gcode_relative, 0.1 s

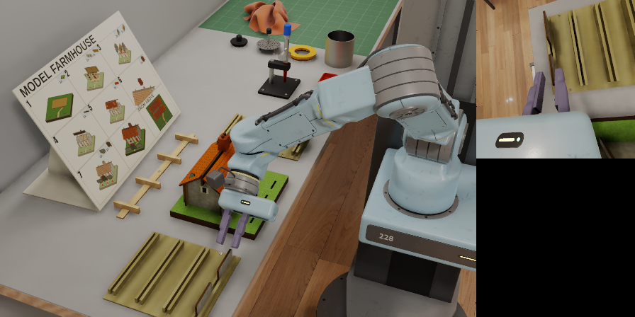R 473 -310 70, 78 -1 -62, -1 -100 0, 17. Base. Camera 1222 25 838, -75 -31 -58, -38 93 0

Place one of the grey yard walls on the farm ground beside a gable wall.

G4 P0
